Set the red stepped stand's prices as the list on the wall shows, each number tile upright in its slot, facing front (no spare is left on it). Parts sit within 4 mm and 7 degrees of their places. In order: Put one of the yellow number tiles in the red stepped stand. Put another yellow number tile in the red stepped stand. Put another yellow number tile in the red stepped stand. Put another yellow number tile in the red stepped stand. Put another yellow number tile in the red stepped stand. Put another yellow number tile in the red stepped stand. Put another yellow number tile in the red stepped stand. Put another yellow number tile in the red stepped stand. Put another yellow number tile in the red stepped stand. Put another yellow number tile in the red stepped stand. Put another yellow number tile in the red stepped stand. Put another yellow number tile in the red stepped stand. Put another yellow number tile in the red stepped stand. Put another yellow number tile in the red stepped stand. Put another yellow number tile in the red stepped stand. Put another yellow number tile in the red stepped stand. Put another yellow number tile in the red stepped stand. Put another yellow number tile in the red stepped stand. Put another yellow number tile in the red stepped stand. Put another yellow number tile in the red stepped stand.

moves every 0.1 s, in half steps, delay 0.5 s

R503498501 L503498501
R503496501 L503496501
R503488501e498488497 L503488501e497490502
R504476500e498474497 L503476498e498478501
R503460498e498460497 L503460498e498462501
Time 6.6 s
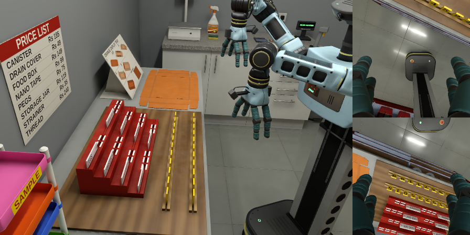C531 R564598538500600500533500406112t519434631i519566631m481566631r481434631e604559602 L563617441500600500467500594112t519566631i519434631m481434631r481566631e634575415

R503448498e498450497 L503448498e498452501
R503434501e499442494 L503436501e497444504
R503434501e500440496 L503434501e496442505
R503434501e500440496 L503434501e497442504
R502440499e498442497 L503438501e497444504
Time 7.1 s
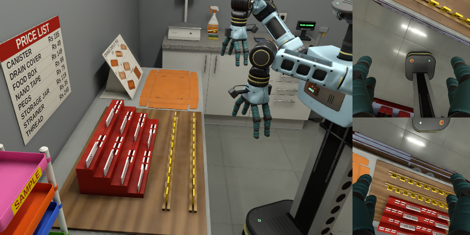C531 R564596538500600500533500406112t519434631i519566631m481566631r481434631e604557602 L563616441500600500467500594112t519566631i519434631m481434631r481566631e634573415

R503442498e498444497 L504440500e497444504
R503446498e496446497 L503446498e498446501
R504444500e497446499 L503446498e498446501
R503444501e497444499 L502444499e497446502
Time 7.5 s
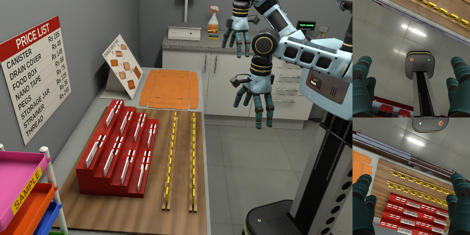C531 R564587538500600500533500406112t519434631i519566631m481566631r481434631e605548601 L563606441500600500467500594112t519566631i519434631m481434631r481566631e634565416

R503442501e499442498 L503444501e497444502
R503440501e498442497 L503440501e497444502
R504442500e498442497 L504442500e498444501
R503442498e498442497 L504442500e498444501
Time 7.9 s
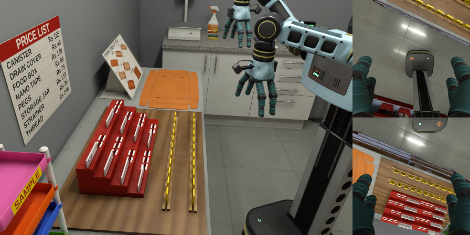C531 R564577538500600500533500406112t519434631i519566631m481566631r481434631e605539601 L563596441500600500467500594112t519566631i519434631m481434631r481566631e634555416

R503442498e498442497 L504442500e497444502
R502442499e498442497 L503442501e497444502
R503442501e498444497 L503442501e497444502
R503448501e497446499 L503448501e498446501
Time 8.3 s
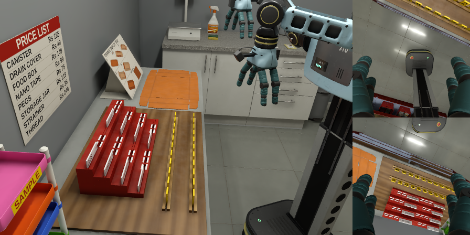C531 R564568538500600500533500406112t519434631i519566631m481566631r481434631e605530601 L563587441500600500467500594112t519566631i519434631m481434631r481566631e634546416

R503458501e497450502 L504458500e497450499
R504472500e496464500 L503472498e497466499
hold
hold
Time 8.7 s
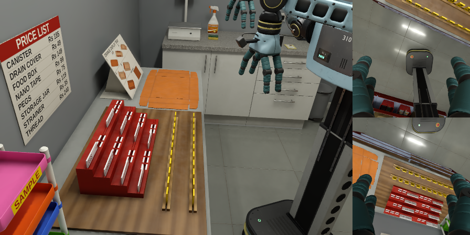C531 R564558538500600500533500406112t519434631i519566631m481566631r481434631e605520601 L563578441500600500467500594112t519566631i519434631m481434631r481566631e634537416

L503496501
hold
hold
hold
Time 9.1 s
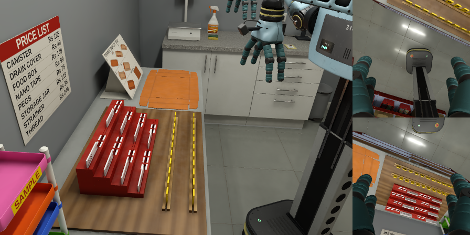C531 R564551538500600500533500406112t519434631i519566631m481566631r481434631e604512602 L563571441500600500467500594112t519566631i519434631m481434631r481566631e634528415

hold
B503500503
B510499511
L501500497 B519498520
B527497529
B534496536
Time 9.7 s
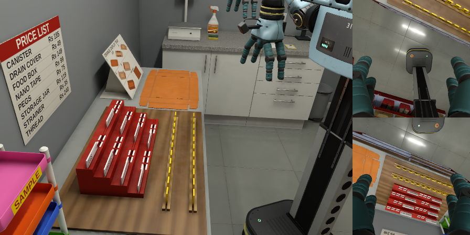C531 R564551538500600500533500406112t519434631i519566631m481566631r481434631e604512602 L563570441500600500467500594112t519566631i519434631m481434631r481566631e634528415

B540495542
B546495547
B549496552
R506496499 B551496554
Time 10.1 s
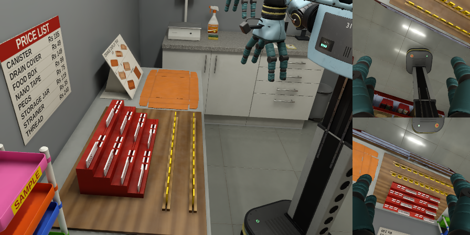C531 R559550533500600500537500407112t519434631i519566631m481566631r481434631e592512596 L562569435500600500463500593112t519566631i519434631m481434631r481566631e632528411

B551496554
B551496553
B548496551
B544496548
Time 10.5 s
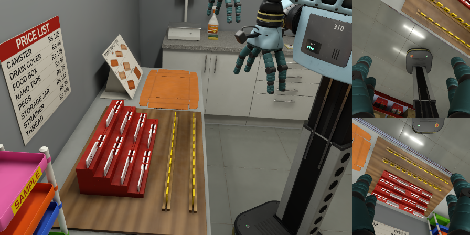C531 R539551512500600500549500413112t519434631i519566631m481566631r481434631e564511578 L554570416500600500451500587112t519566631i519434631m481434631r481566631e629528401

B539496542
B534496535
B526497528
B518498520
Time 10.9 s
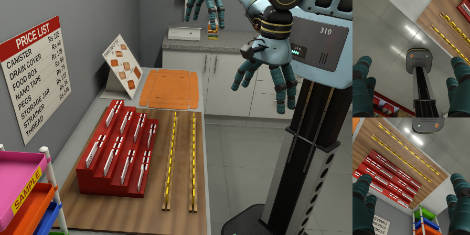C531 R522551486500600500561500420112t519434631i519566631m481566631r481434631e541511559 L551570393500600500439500579112t519566631i519434631m481434631r481566631e628528391

B509499510
hold
hold
hold
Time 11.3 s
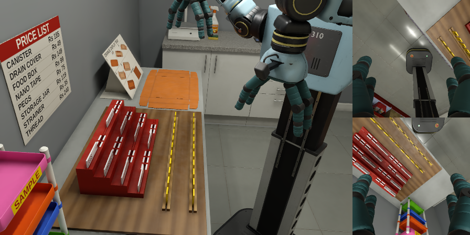C531 R510551460500600500571500430112t519434631i519566631m481566631r481434631e517511533 L552570371500600500429500570112t519566631i519434631m481434631r481566631e628527380

hold
hold
hold
hold
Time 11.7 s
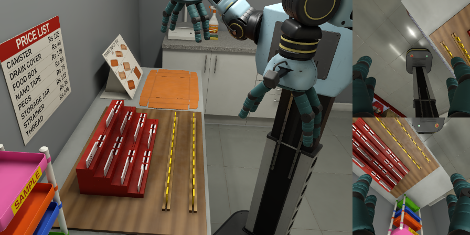C531 R508551454500600501573500432112t519434631i519566631m481566631r481434631e515512530 L552570367500600500427500568112t519566631i519434631m481434631r481566631e628527378

hold
hold
hold
hold
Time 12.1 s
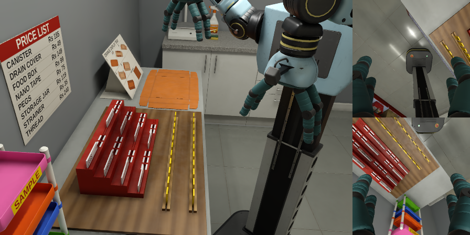C531 R508551455500600500573500432112t519434631i519566631m481566631r481434631e515511530 L553570368500600500427500568112t519566631i519434631m481434631r481566631e627528378

hold
hold
R504498500497500499500
R508498502492498493500e501502511
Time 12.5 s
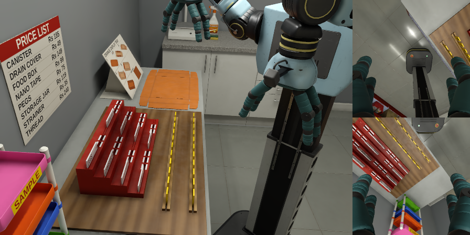C531 R508551455500600500573500432112t519434631i519566631m481566631r481434631e515511530 L552570368500600500427500568112t519566631i519434631m481434631r481566631e628528378

R512496500481496486500e504504523
R515492498470494478500e506508540
R518484492456494470500e507516553
R524474485440494462500e507524570
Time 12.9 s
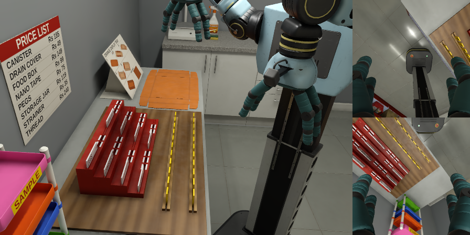C531 R508551455500600500573500432112t519434631i519566631m481566631r481434631e515511530 L552570368500600500427500568112t519566631i519434631m481434631r481566631e627528378

R526458477424494453500e508536580
R525434470406496449500e508550589
R518408467390500446500e506568590
R505378468378508442500e502586586
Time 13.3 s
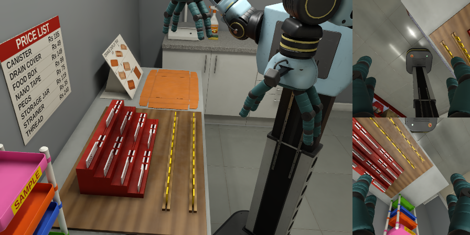C531 R509550454507599492574490433112t519434631i519566631m481566631r481434631e515512533 L553570368500600500427500568112t519566631i519434631m481434631r481566631e628528378

R484356472369518437500e494604576
R460346481368530431500e487618560
R434354488378542424500e477630538
R417384486396548416500e465638510
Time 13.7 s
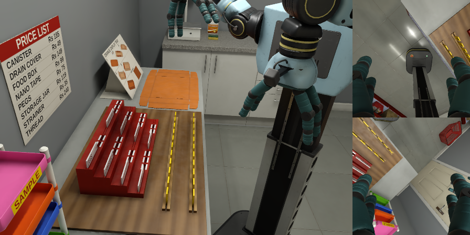C531 R514544450530585456568449448112t519434631i519566631m481566631r481434631e517517546 L552570368500600500427500568112t519566631i519434631m481434631r481566631e628528378

R415432470425548409500
R436490435458540407500e446620448 Le498500501
R469558394499530407500
R508630358539520414500e440576403
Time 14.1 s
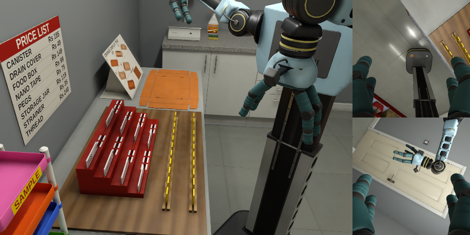C531 R512522444543523413542409497112t519434631i519566631m481566631r481434631e517532559 L552570368500600500427500568112t519566631i519434631m481434631r481566631e627528378

R553690345576510426500
R602738359604496445500e453518394
R650764394622484464500e460496390
R679770447631472485500e466478393
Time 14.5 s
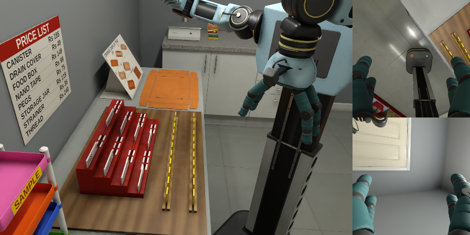C531 R498505440514462409501408539112t519434631i519566631m481566631r481434631e511553559 L552570368500600500427500568112t519566631i519434631m481434631r481566631e627528378

R684758506634464503500e472464396
R664736560631458517500e479454404
R633704600625456527500e488446413 Le497500502
R598668627615458530500e494446423
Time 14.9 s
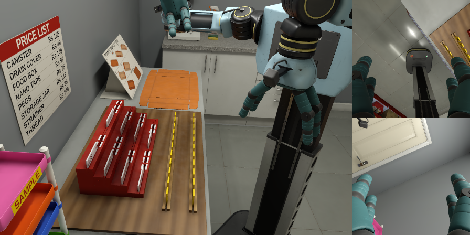C531 R500531417493489401461409513112t519434631i519566631m481566631r481434631e502563543 L552570368500600500427500568112t519566631i519434631m481434631r481566631e627528378

R563630634603462532500e499446432
R536594631588468531500e503450443
R517564614572474527500e504458457
R506540588555480520500e506468465
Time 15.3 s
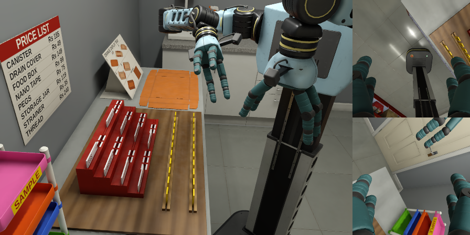C531 R528575412509556418461426445112t519434631i519566631m481566631r481434631e497559528 L552570368500600500427500568112t519566631i519434631m481434631r481566631e628527378

R501522559537488514500e504478475
R500510532
hold
hold
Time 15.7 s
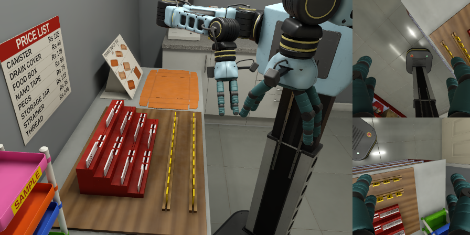C531 R542602436508595471490471405112t519434631i519566631m481566631r481434631e497549516 L552570368500600500427500568112t519566631i519434631m481434631r481566631e628527379

R501500502502500499500
hold
hold
R499512503499508498500t500511500i500489500m500489500r500511500
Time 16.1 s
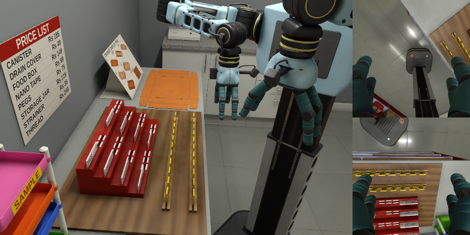C531 R542606445503599490498490401112t519434631i519566631m481566631r481434631e497546513 L553570368500600500427500568112t519566631i519434631m481434631r481566631e628527379

R496526505495520496500t500512500i500488500m500488500r500512500
R491544509494532494500t500511500i500489500m500489500r500511500
R488556511492542490500t500511499i500490499m500490499r500510499
R486564512492546490500t500511500i500489500m500489500r500511500
